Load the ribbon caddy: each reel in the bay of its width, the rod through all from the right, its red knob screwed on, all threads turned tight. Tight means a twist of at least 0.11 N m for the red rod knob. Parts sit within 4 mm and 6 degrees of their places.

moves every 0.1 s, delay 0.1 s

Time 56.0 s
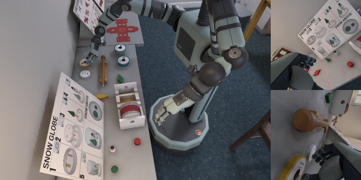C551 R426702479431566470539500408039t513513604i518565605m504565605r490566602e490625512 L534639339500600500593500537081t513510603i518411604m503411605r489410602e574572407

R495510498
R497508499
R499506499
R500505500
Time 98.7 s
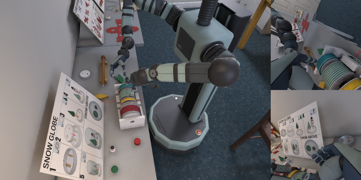C551 R482673420530533410405519475038t512514605i518565606m503564605r489565602e495621530 L496679402467594491522498402074t512502605i520416605m505416605r491466555e571601354

R493492515512500504500 L504483492502488499500t500490500i500510500m500511500
R488495521515500505500 L505483487503484499500t500496500i500510500m500511500
R483500527519500507500 L506486481504480498500t500496500i500504500m500505500
R478505533522500508500 L506490475505477497500t500499500i500499500m500501500
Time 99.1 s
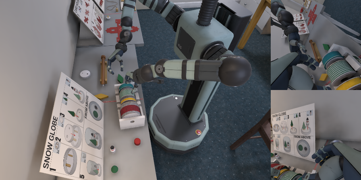C551 R478671428527551418404517479038t512514605i518565606m503564605r489565602e499611533 L497671398471595488541501409051t512493605i520429606m505429605r491466555e577599353

R475510536524500508500 L505494470506475498500t500494500i500501500m500501500r500500499
R473514537525500508500 L505498467505474498500t501500500r501500500e520509488
R473517537526500509500 L506502466505474497500t500499500i500501500r501500500
R473520537526500509500 L506505465505474497500t500495500i500503500m500504500r500500499
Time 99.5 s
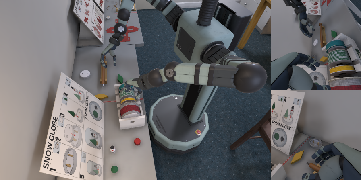C551 R466677444519579442402512484038t512514605i518565606m503564605r489565602e504602533 L500670384479597487572506431047t513490605i520430606m505430605r492466555e587601348

R475521535525500509500 L506509464505474498500t500499500i500501500m500501500r499500500
R478521531523501508500 L505511464505474498500t500501500i500501500
R482520524521501507500 L505513464505473498500r500500501
R488517516517500506500 L505516465505473497500
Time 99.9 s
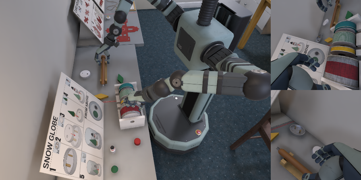C551 R455687459507596474401504488038t512514605i518565606m503564605r489565602e505598525 L502674368488599489593508465045t513489605i520431606m505432605r491466555e594605345

R494513510512500505500 L505518466505474497500
R497508505508501503500 L505520466505474498500
R500504502504500502500 L504522469505474498500
R501501501501500501500 L504525473505476498500
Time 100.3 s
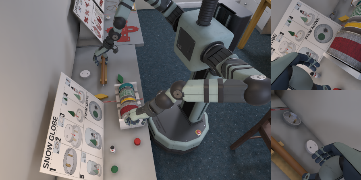C551 R452692463501600491401500488038t512514605i518565606m503564605r489565602e503597515 L505683353495600494600505505046t513490605i520431606m505431605r492466556e595608343

L503524480504479498500
L502521486503483498500e487508498
Re498503501 L502517492502488499500
L502513496501492499500
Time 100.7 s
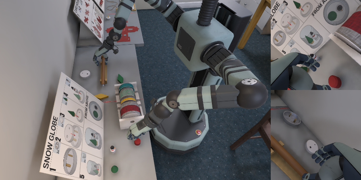C551 R452693463501600491401500488038t512514605i518565606m503564605r489565602e503597514 L506693345499600499594501534046t513490605i520431606m505431605r492466556e591611342

L501507500501495500500
hold
hold
hold
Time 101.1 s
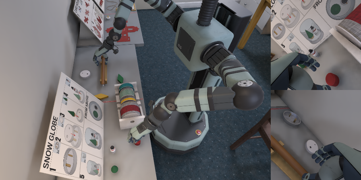C551 R452693463501600491401500488038t512514605i518565606m503564605r489565602e503598515 L506696344500600501592500540046t513490605i520431606m505431605r492466556e589613341

R501502500 L501503501
R501506499 L501507502499501500500
R502511498500501500500 L501513502
R503515498 L502518502
R502515498 L501517501
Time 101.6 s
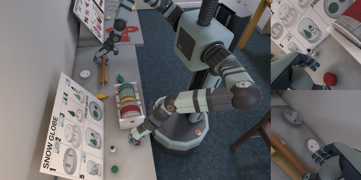C551 R452695463501600491401500489038t512514605i518565606m503564605r489565602e501599513 L506700345500600500592500539046t513490605i520431606m505431605r492466556e587614341

R501515499 L501513501
R501512501 L501509501
R501510502 L501505501
R501506501 L501502501
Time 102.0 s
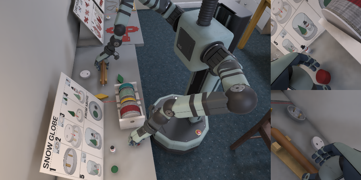C551 R452702462501600491401500489038t512514605i518565606m503564605r489565602e499603511 L506706345500600500592500539046t513490605i520431606m505431605r492466556e585617340

R501503500
R501501501
R501500501
hold
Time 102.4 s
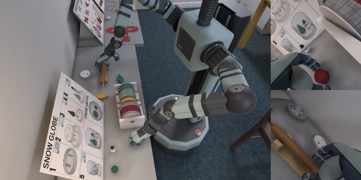C551 R452704462501600491401500489038t512514605i518565606m503564605r489565602e498604510 L506707345500600500592500539046t513490605i520431606m505431605r492466556e585617340

hold
R501499501500501500500t500504500i500495500m500496500r500497500 Lt500497500i500503500m500504500
Rt500508500i500491500m500493500r500493500 Lt500493500i500507500m500507500
Rt500511500i500489500m500490500r500490500 Lt500490500i500510500m500510500
Rt500511500m500489500r500489500 Lt500489500i500511500m500510500
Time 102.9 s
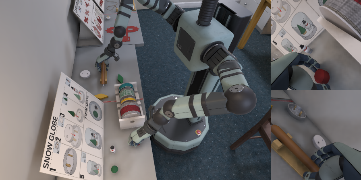C551 R452704462501600491400500490027t512520605i518558606m503559606r489560602e498604510 L506707345500600500592500539037t513485605i520436606m505436605r492466556e585617340

Rt500505500i500493500m500494500r500495500 Lt500496499i500503499m500502499
Rt500501499i500497499m500499499r500495500 Lt500501500i500502500m500501500
Rt501506498i499495499m500498499r500494500 Lt500495499i500503499m500503499
Rt501513496i499494497m500497498r500494500 Lt501489498i499506499m500506499r500500498
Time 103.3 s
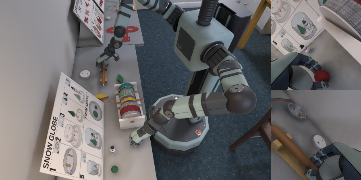C551 R452704462501600491400500490016t512524605i518552606m503553605r489552602e498604510 L506707345500600500592500539027t513481605i520442605m505442605r492466556e585617340

Rt502516495i499492497m500496498r500497499 Lt501484496i499508498m500507498
Rr501496498 Lr500500497
Li499508498m500507497
Rt501515495 Lr500500498
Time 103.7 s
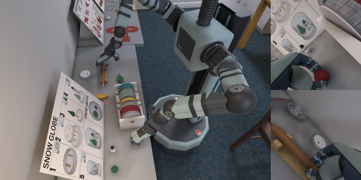C551 R452704462501600491401500490014t513525604i517552605m503552605r489552603e498604510 L506707345500600500592500539023t513478604i520443605m505443605r492466553e585617340

Rr500497499 L501498501r500500498
R501495501 L501495501
R501490501 L501492501500500499500m500506498r500500498
R502482501500500499500 L501490501501498498500
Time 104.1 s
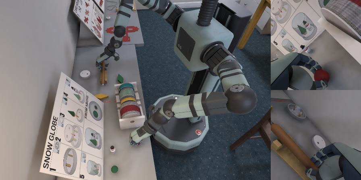C551 R452703462501600491401500490014t513526604i517552605m503552605r489552603e498604510 L506706345500600500592500539022t512479604i520444605m505444605r492466551e585617340

R504475501499499497500 L500489500503495496500r500500498
R515471501498497493500 L499490499506491493500
R529472501496496489500 L498492499509487491500
R542480500495495485500e513490526 L498493500511484489500r500499499
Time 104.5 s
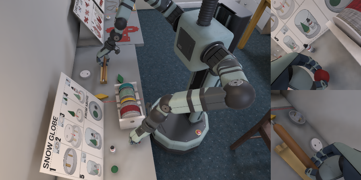C551 R459691462511599488401509486014t513526604i517552605m503552605r489551603e505595517 L506701344509599510586488550022t512479604i520444605m505444605r492466549e581612343

R549489498495495483500 L498493500513483487500
R544497495495495485500 L498493499514482487500
R535502493496496488500 L499493499514481487500
R522504492497497491500t499514496r501496499 L500493501514481487500r500499499
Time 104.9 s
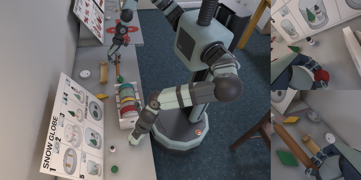C551 R477688460531594483406527479014t513526604i517552605m503552605r489551603e507594524 L506699345520593531568464564022t512479604i520444605m505444605r492465548e574611347

R512504493498498494500 L501495502515481487500
R505502496499499497500 L502495502515481488500
L502495503515481488500
L503496504516482489500
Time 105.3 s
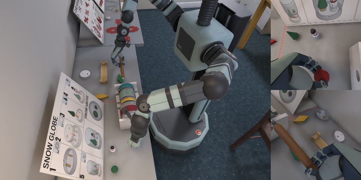C551 R481690457539591482409534476014t513526604i517552605m503552605r490551603e507595525 L506696346523579557539439569022t512479604i520444605m505444605r492464547e566612350

L504497505517482489500
L505497505517482489500
L505498506517482489500
L505499507518483489500
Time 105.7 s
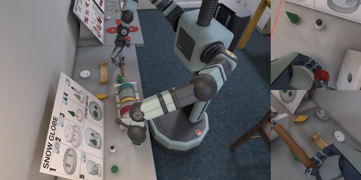C551 R481690458538591482409534476014t513526604i517552605m503552605r490551603e507595525 L507694349515557581510418557022t512479604i520444605m505444605r492464547e559617352

L505499507519483489500
L505499508519483489500
L505500509519484490500
L505501509519486490500
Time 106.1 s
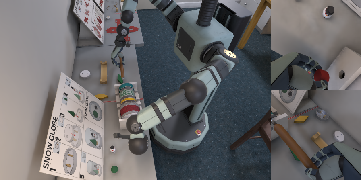C551 R481690458538591482409534476014t513526604i517552605m503552605r490551603e507595525 L508693352499531595484406530022t512479604i520444605m505444605r492464547e554624354

L505502508519488491500
L504502507516490492500
L504501506512492494500
Rt498514496m501497500r500496498 L503500505508495496500
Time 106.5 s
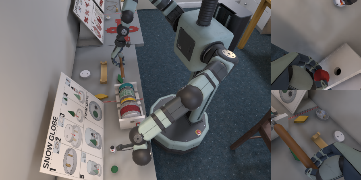C551 R481690458538591482409534476014t513526604i517552605m503552605r490551603e507595525 L508694355485507599469405502022t512479604i520444605m505444605r492464547e552632354

L502500504506497498500
hold
hold
hold
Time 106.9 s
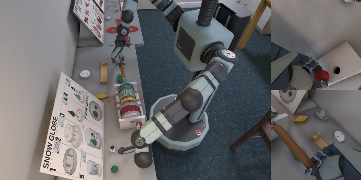C551 R481690458538591482409534476014t512526605i517552605m504552606r489551602e507595525 L509694356481500598466406494022t512479604i520444605m505444605r492464547e553635353

R501504500503499501500 L500500503500500500500
R500509498507497502500 L499500505501499500500
R500510497508496502500 L498501507
R500510496508497502500 L498501508
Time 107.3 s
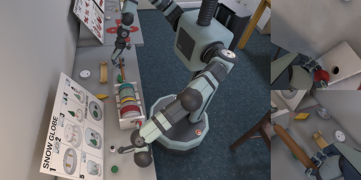C551 R481692457537592489409534475014t512526605i517552605m504552606r489551602e506595520 L508694357480499598466406492022t512479604i520444605m505444605r492464547e553635353

R501507495506498501500 L499500509
R502504493503499501500 L500499507500499501500
R502502493501499501500 L500498505
R502500493 L501499504500500500500
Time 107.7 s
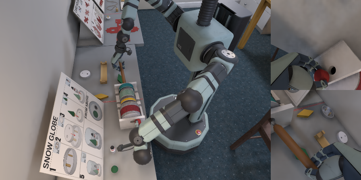C551 R481696454536593497409534475014t512526605i517552605m504552606r489551602e505595512 L507694360479499598467406492022t512479604i520444605m505444605r492464547e553636353

R502499492500500500500
R502499492
R502499492
R503499492
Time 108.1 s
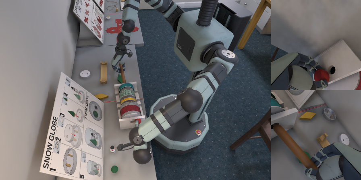C551 R482695450536593498409534475014t512526605i517552605m504552606r489551602e505595507 L507694360479499598467406492022t512479604i520444605m505444605r492464547e553636353

R503500490
R503500488
R503499487
R503499486
